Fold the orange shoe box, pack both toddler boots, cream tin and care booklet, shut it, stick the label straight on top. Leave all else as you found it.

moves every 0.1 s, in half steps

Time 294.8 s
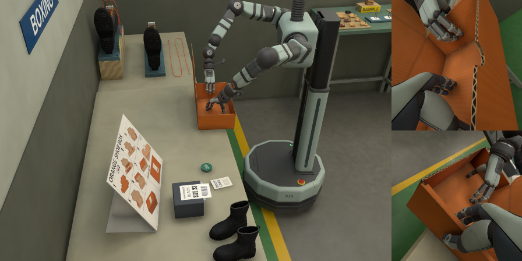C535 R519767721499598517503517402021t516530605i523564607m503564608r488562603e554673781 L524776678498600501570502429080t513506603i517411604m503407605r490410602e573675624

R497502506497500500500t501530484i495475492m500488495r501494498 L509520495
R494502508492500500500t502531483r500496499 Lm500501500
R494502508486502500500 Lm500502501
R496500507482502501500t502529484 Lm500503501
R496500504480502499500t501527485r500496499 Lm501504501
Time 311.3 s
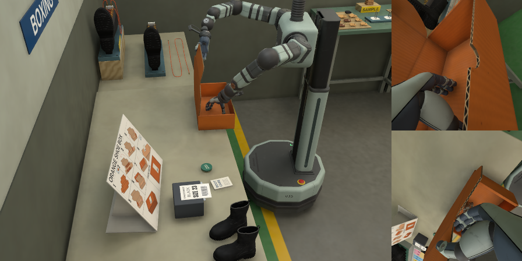C535 R501710714471500404508600497034t518516605i516564605m504563605r489563602e557682813 L524775678497600501570503429080t513506603i517411604m503411605r490410602e574676623

R512500492513500540500t490500500i503497500 Lm500499501
R512500492513498540500t488499500
R510500490513498540500t487499499i504497500
R509500489513500540500t486498499i504497500 Lt503501500m502499501
R510500488512500541500t484498499i505498500
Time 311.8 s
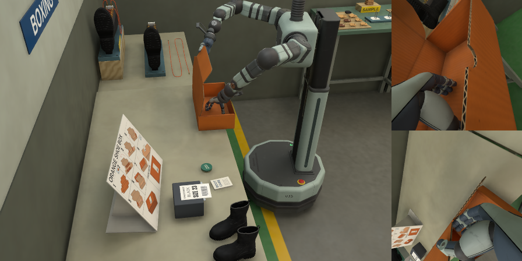C535 R504712714473500404473596508031t519519605i516561605m504563605r489563602e559682816 L524775678497600501570503429080t512506603i517411604m501411605r490410602e574676623

R510500488512500541500t483497499 Lm503498501
R510502488512500541500t484497498 Lt503501500m504498501
R507504490512500541500
R504506493512498541500 Lm505499501
R503506494512498541500t493500499 Lt503502500
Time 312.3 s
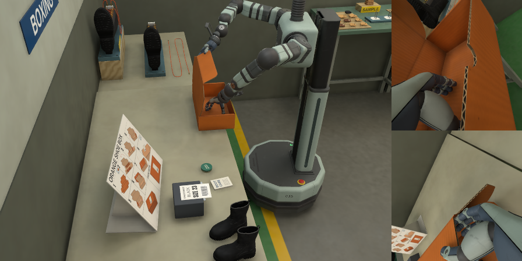C535 R506712712474500403443580516034t508515604i518560605m504563605r489563602e560682818 L524775677497600501571503429080t513505603i517411604m501410605r490410602e573676623

R504506496510500540500t495500499i502501501 Lm506500501
R504508496510500540500t495501500 Lt503502500
R504508496510498540500t496501500e497530503
R502510496510498540500t496500500i502501500
R502512496510498540500i502501500 Lt504501500m502502501
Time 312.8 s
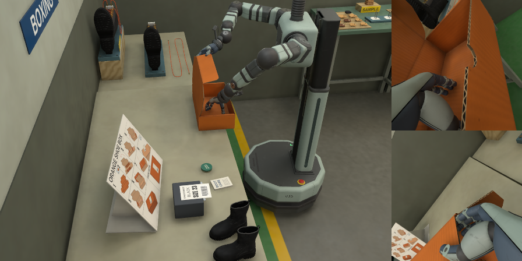C535 R507714712475499403419555521033t511516605i518562606m504563605r489563602e560688819 L524775678497600501570502429080t513506603i517411604m506408605r490410602e573676623

R502512496513500540500t496500500 Lm501503501
R502512496513500540500i501501500
R500512497512500539500t495500499 Lm500504501
R500514497510500540500i501501499
R499514496510500540500t493499499 Lm499505501
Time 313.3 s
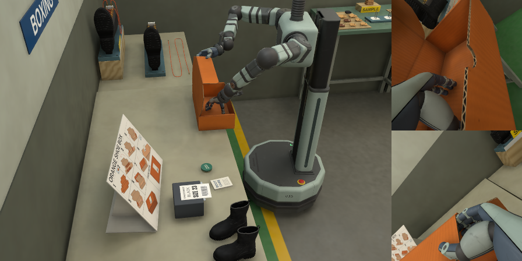C535 R508716712475500403406523524032t514518604i518562606m503562605r489563602e559694818 L524776678498600501570502429080t512506603i517411604m505408605r490410602e573676623

R497516497512500539500t492498499
R496516498512500539500t492497500m500501500 Lm499506501
R496518498512500541500m500502500e495540477
R497518500512498541500t491496500i500499500e496542479 Lm499507502
R496518501513498540500i500497500m500504500e498538480
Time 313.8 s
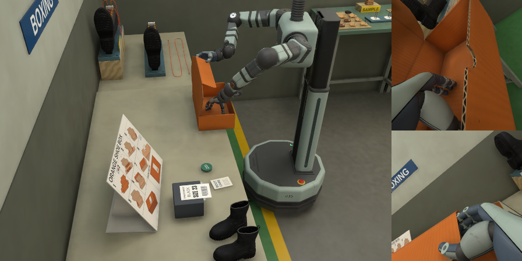C535 R507720712475499403404489525033t514517605i519566605m503559605r489563602e558703813 L524776678498600501570502428080t512506603i517411604m505408604r490410602e573676623

R494518500513500540500i499496500 Lm498508502
R494520500513500540500t491498499i499494500m500506501
R497516500509500530500i500493500 Lm499509502
Rt492499499i501495500m500506501 Lm499510502
R497502500500498494500t498505499i501496499m500502500
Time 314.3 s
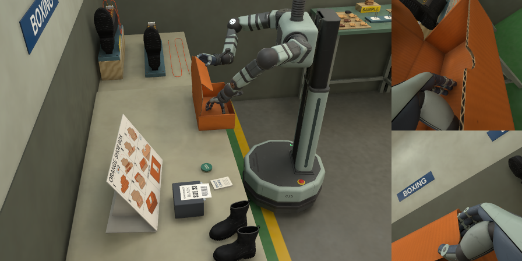C535 R507722712474499403410463524036t513515604i517568605m503560605r490560602e558709809 L524776678498600501570502428080t514507603i517411604m503408604r490410602e573676623

R499496501495498477500t500510499i501494500m500501500 Lm499510502
R501490504491500467500t501515497i500491499m500498499 Lm499511503
R503486506491500464500
R503484509490500463500t499509498m500498500 Lm499511503
R502484511490500463500t498502500i501498500m500501501 Lm499512502
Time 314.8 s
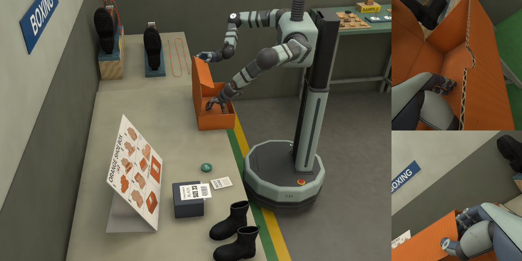C535 R507720713475500403403492525024t516524603i517562605m504559604r489562602e558702814 L524776678498600501569503428080t514507603i517411604m503408605r490410602e573676623

R506486521491500464500t497498501m500502501 Lm499512502
R510488537491500467500t497497500i501501500
R513490551492500469500t497497500m500502500 Lm499513502
R514490556494500473500t497497500i500500501m500501500r500499500
R512492539496500482500t497495500i500501500m500502500r500501500
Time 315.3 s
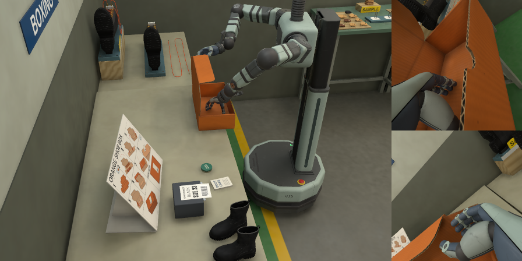C535 R510717723475500403406522525029t514520604i518562605m503561605r489562602e564692827 L524776678497600501569503428080t514507603i517411604m503409605r490410602e573676623

R507496516t499496500 Lt502499500m499513502
Rr500501500
R500500497500500500500
Lm500514502
hold
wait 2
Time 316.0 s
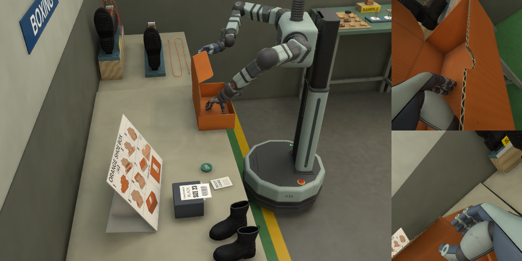C535 R510716725475500403406526524034t512516604i518563605m503563605r489563602e566691829 L524776678497600501569503428080t514508602i517411604m503409605r490410602e573676623

R496504507507492510500r500499500 Lm500515502
R492506515516484520500t500503500i500497500m500496500r500496500e511504517
R491506520521480525500t500504500i500496500m500495500r500495500e514502520
R491504520519480526500r500495500
R491506520518478525500t500503500i500496500m500495500r500495500
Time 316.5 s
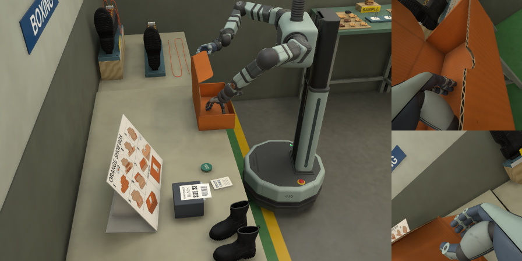C535 R509718729487509401401508514027t513519604i518559605m503558605r489559602e568691832 L524776678497600502569503428080t514507602i517411604m504413605r490410602e573676623

R492508518518478525500t500503500i500496500m500495500r500495500 Lm499511502
R490506518519480526500r500495500
R490506518521480525500t500503500i500496500m500495500r500495500 Lm499507502
R491504517519480523500t500503500i500496500m500495500r500495500 Lm499505502
R492506518518480525500m500495500r500495500 Lm499503502
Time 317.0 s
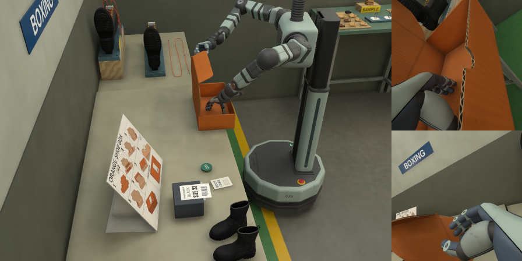C535 R507720734502524403401485494017t513523604i518554605m503551605r489551602e570689834 L524775678497600502569504428080t514507602i517411604m504417605r490410602e574676623

R491506517519480526500t500503500i500496500m500495500r500494500 Lm499502502
R491506517519480526500t500503500i500496500m500495500r500494500 Lm499500502
R491506517521480525500t500504500i500496500m500495500r500494500 Lm499499502
R491506517519480523500i500496500m500495500 Lm499498502
R491506517518480525500t500504500i500496500m500496500 Lm499497502
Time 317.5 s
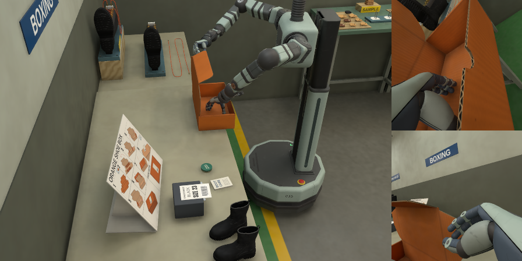C535 R505722739511542410410466473007t513527604i518548605m503544605r489543603e570686833 L524775678497600502570504428080t514507603i517411604m503416606r490410602e574677622

R491506517518480525500t500504500i500496500 Lm499496502
R491506517519480526500t500504500i500495500 Lm499495502
R492506515519480526500t500504500i500496500 L507518496m499494501
R492506515519480523500t500504500 L502494511497500494500t501500500m499493501
R492506518519480523500t500504500i500498500 L495472532497500497500t499502501m499493500
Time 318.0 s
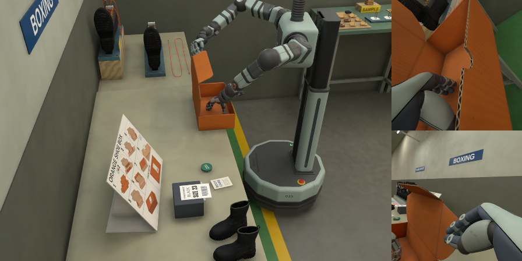C535 R503724744515559421427453451000t513532604i518543605m503542605r489542602e568683830 L525775678497600502570503429080t516507603i517411604m503412607r490410602e574676622

R492506518519480526500t500504500 L490468565497500497500t498503501
R497506520519480526500t500501500 L495480585497498497500t497503500m501500498
R495506518518482525500t501508497i499493498m500498499 L499494592497496497500t498502500m501502499
R491512514518480525500t502519492i498488495m500495497 L498502585497496497500
R483520508519480526500t502521490i498487494m500494496 L498514554
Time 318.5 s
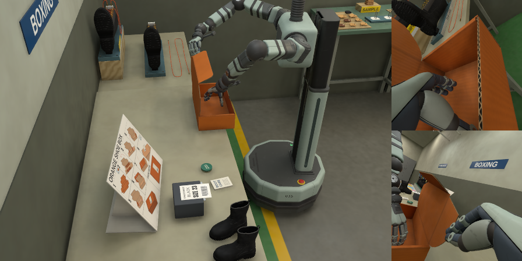C535 R500727749513574434448449431000t512536604i517542605m503541605r489542602e565680826 L523771698500600500571500430080t513511603i517411604m503410606r490410602e562671637

R475532499519482523500t502511496i500492497m500497499 L499526520
R461548482512488516500t501501499i501497499m501500500 L501532499
R453560470507494507500t501498501i498500500m501501501 L502530496
R468544478t500499500 L504522496
R487518493t501502499
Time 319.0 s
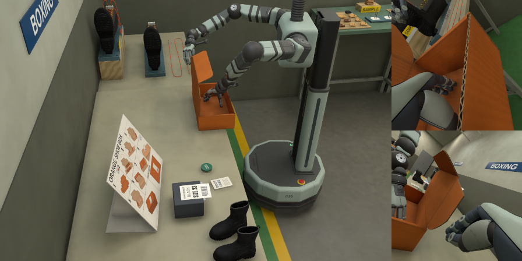C535 R491738745510582443462450422000t512535604i518543606m504541605r489542602e557690814 L522776701498600502571503430080t513511603i517411604m504411604r490410602e559675639

L504520496m500499501
Rm500499499
R496502496
R481510477500498500500
R469520455500494500500 Lm500497502
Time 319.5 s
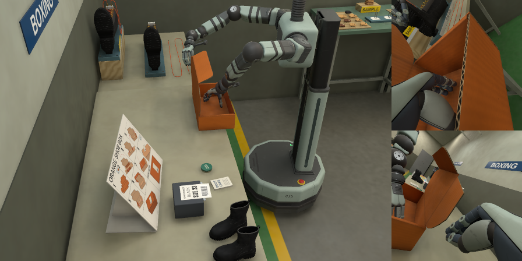C535 R490739743510582443462450422000t512536603i518542606m503541605r489542602e556692811 L522776701497600502572503430080t512512603i517411604m503412604r490410602e559676639

R475526438
R489526436499496501500 L504518493t501498501
R511518456493498504500 Lm500496502
R529512481489500505500
R538508500483502508500 Lm499496501
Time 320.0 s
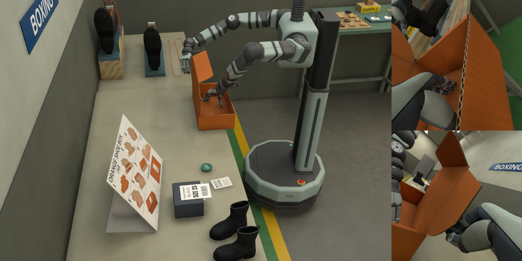C535 R489745731510579440466446423000t512536603i518542606m503541605r489542602e554700802 L522776701497600502571504430080t513511603i517411604m504411605r490410602e559676639

R542504501477500511500
R538506500473500512500
R534506495468500513500 Lm499495500
R530506491467498515500
R530506488467498515500t500502499 Lt501498501
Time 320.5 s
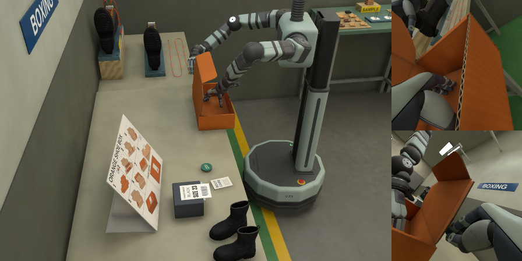C535 R497745730502565424471428437000t512535603i518542605m503541605r489542602e557707810 L522776701497600502571504430080t513511603i517411604m503412605r490410602e560676639

R530504482473498512500 Lm499494500
R530504477479500509500
R531502468484506509500
R529502461491512508500e504506507 Lm499494500
R522500460497522508500
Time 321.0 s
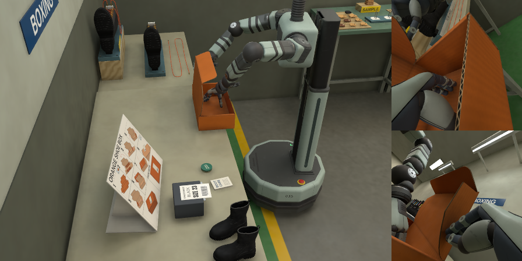C535 R505746723493548413478414454000t512535603i518541605m503541605r489542602e560714810 L522776701497600502571504430080t513511603i517411604m503411605r490410602e560676639

R517500459503530509500 Lm499494500
R511500465505534509500
R507500469505536509500 Lm500493500
R502500473507536510500
R501502475508534509500
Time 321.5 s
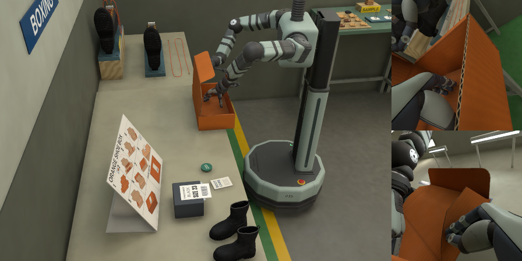C535 R506745715464549421472413459000t512535603i518541605m503541605r489542602e559710812 L522776701497600502571503430080t512510603i517411604m503411605r490410602e559676639

R498502474508534509500
R496502476507532507500
R496500484504522504500t500502499
hold
hold
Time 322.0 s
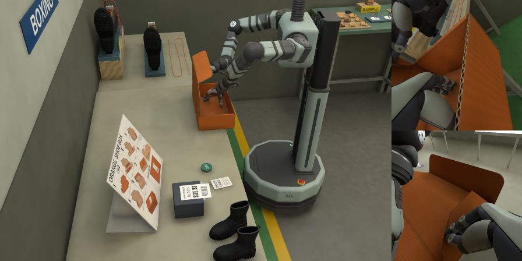C535 R505745711445550433468413461000t512535603i518541605m503541605r489542602e558712809 L522776701497600502572503430080t513510603i517411604m504411605r490410602e559676639

hold
R501502516497484497500 Lt500497501i500506501m500502500r500504500
R503502533493470493500 Lt500496501i500508501m500505500r500505500
R503500544493464490500 Li500507501r500505500
R502500542495464489500 Li500506500m500507501r500505500
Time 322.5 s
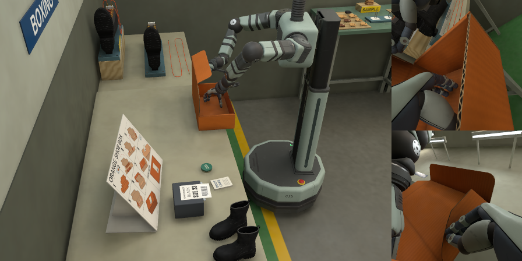C535 R506746716459550424471413459000t512535603i518541605m503541604r489542602e559710813 L522776701498600502571503430080t512511603i517417605m504412604r490415602e559675639

R499500542498464489500 Lt500494501i500506500m500508501r500505500
R493500545502464487500 Lt500491501i500506500r500505500
R486498555508468485500 Lt500489502i500508501m500508502r500505500
R483494558515474486500 L507512493i500509501r500505500
R499486542523488489500 L507480493497500497500t500490502r500505500e510486490
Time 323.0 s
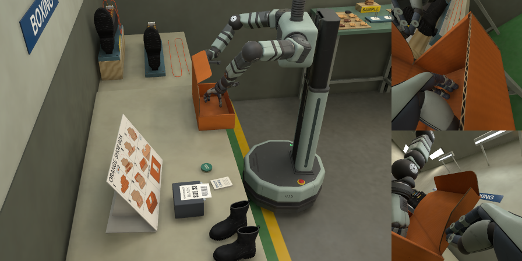C535 R505746728487555417474418450000t512535603i518542605m503541604r489542602e560706817 L522776702498600501571502430079t512508603i517419605m504414604r490422602e559675640

R522480523529500492500 L507442493499500499500t500491501r500505500
R542470510533510497500e517402542 L503406497501500501500i500506500m500505500r500505500
R555466506533516500500e524400537 L506398497504500502500t500496500i500505500m500505500r500505500
R558468503534516501500 L510404490510506502500t500496500i500505500m500505500r500505500
R554472502534516498500 L512416478518512502500t500496500i500505500m500505500r500505500
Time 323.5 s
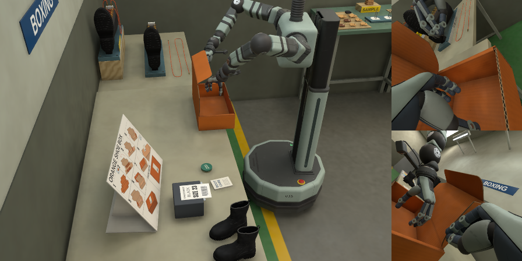C535 R514740734485577438467437430000t512535603i518542605m503541604r489542602e565681826 L523755700498600504570505429057t512497605i517431605m504424605r490430602e569663633

R548478496534516495500 L514436468524516502500t500496500i500505500m500505500r500505500
R547482494534516493500 L517454462528518501500t500496500i500505500m500505500r500505500
R543490493534516490500 L518466464530520499500t500496500i500505500m500505500r500505500
R536496491531518490500 L518472464528520501500t500496500i500505500m500505500r500505500
R526506489529518487500t501503500 L518476464528520501500t500496500i500505500m500505500r500505500
